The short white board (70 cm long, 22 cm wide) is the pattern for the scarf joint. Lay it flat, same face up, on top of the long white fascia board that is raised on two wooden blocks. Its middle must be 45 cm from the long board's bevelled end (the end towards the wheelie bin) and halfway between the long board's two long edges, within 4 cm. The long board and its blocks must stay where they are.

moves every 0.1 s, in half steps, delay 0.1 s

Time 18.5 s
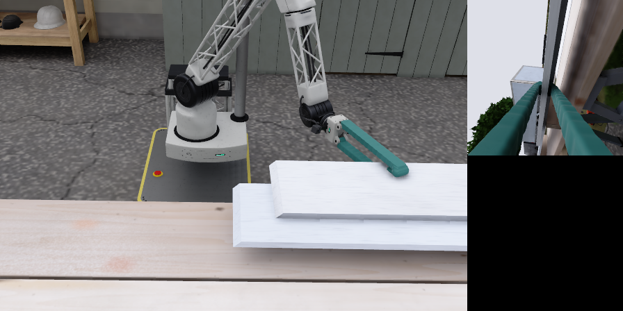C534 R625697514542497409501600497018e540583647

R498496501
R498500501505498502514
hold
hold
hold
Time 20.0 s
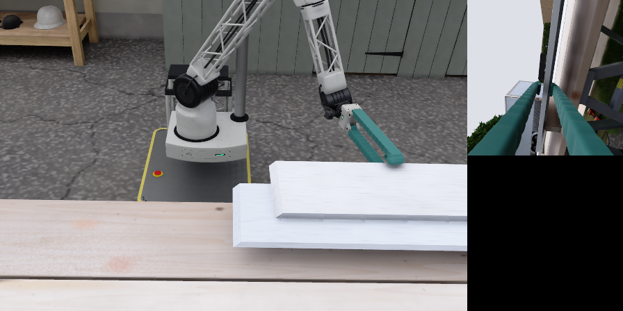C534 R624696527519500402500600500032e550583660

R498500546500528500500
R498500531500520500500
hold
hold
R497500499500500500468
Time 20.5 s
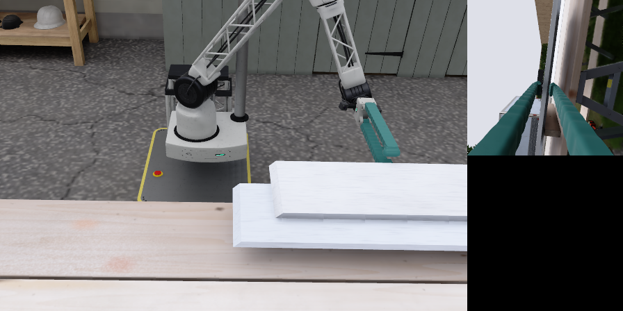C534 R624697535502500400500600500032e561587669

hold
hold
hold
R500498500
hold
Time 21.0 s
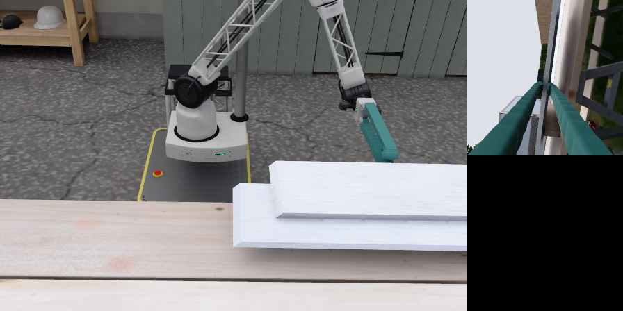C534 R624697535502500400500600500011e561587669

hold
hold
hold
R500500489
R499500472
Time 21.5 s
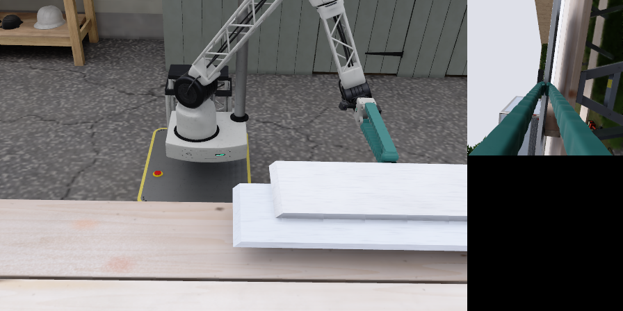C534 R624697535502500400500600500000e561586669

R500500454
R501498441
R499500431
R500500428
R500500437
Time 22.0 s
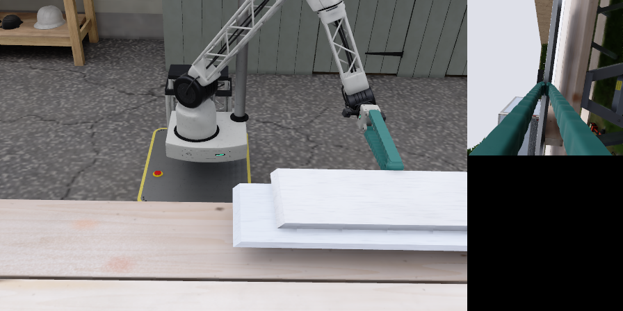C534 R624697521502500400500600500000e560589662

R501500450
R499500468
R498500486
hold
hold
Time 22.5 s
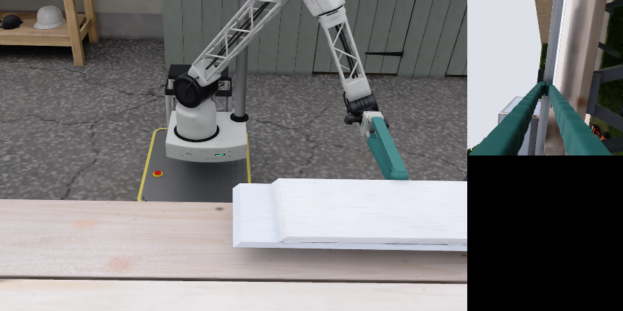C534 R624697512502500400500600500000e560591656

R499500513500502500514
R499498533500502500534
R501490558
R499478574500500500540
R499464581500500500540
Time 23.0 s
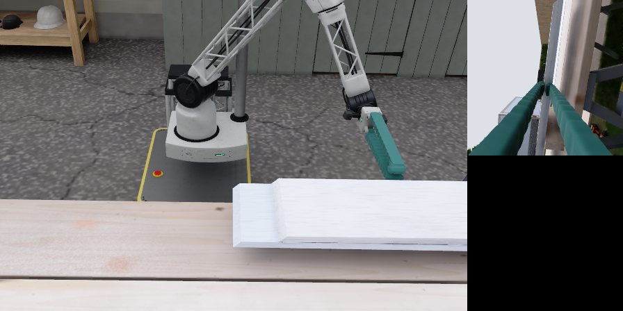C534 R624696520502500400500600500009e560589660

R498454577500500500540
R499452559500502500540
R497456540500502500539
R500474520
R499488507
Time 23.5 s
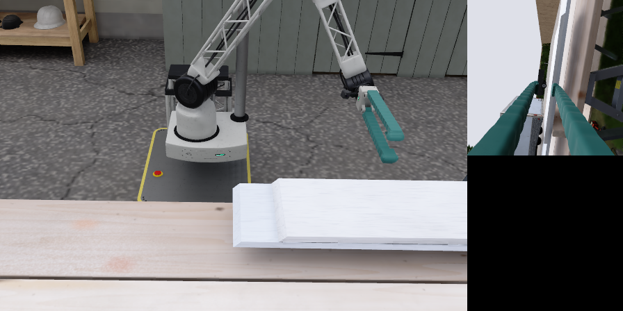C534 R624685536502500400500600500053e553581673

hold
hold
hold
hold
hold
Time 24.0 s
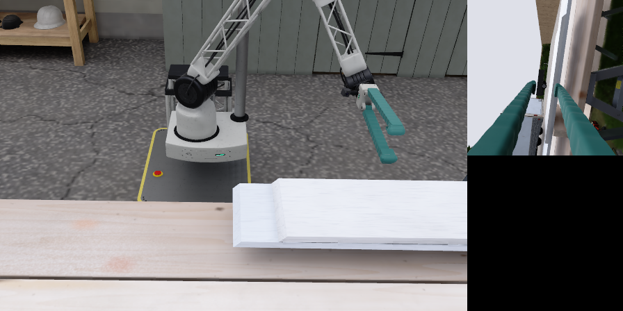C534 R624684537502500400500600500070e552580674

hold
hold
hold
hold
hold
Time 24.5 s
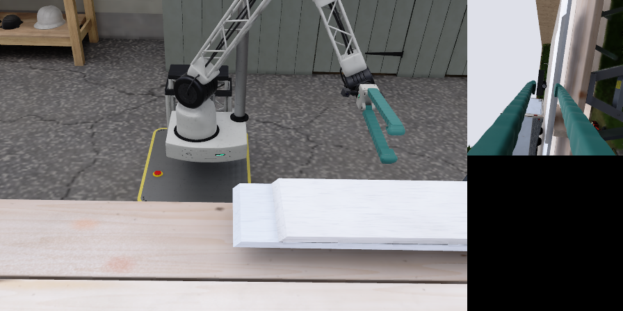C534 R624684537502500400500600500070e553580674

done
